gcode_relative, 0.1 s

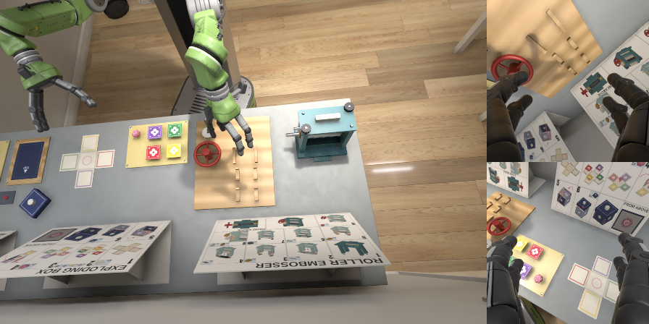R 566 -45 266, 55 56 -62, 74 -67 5, 126, tips 18 -74 147, 18 74 147, -18 74 147, -18 -74 147. L 484 415 194, 34 19 -92, 36 88 32, 101, tips 18 59 146, 18 -59 146, -18 -59 146, -18 59 146. Base. Camera 762 632 918, -29 -21 -94, -31 94 -12

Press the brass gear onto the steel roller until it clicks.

T2 G91 G1 X1.9 Y-9.7 Z-3.8 A1.4 B1.0 C-6.0 S101.9
